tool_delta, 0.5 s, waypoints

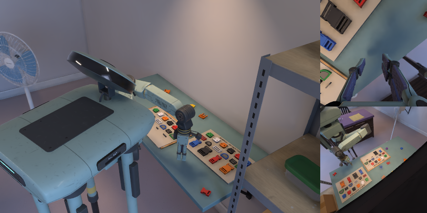R 114 975 1039, -1 100 1, -21 1 -98, 44. Base. Camera 1042, 0 55 83, 100 0 0

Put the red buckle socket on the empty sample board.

R631654518500501540500 B500500500
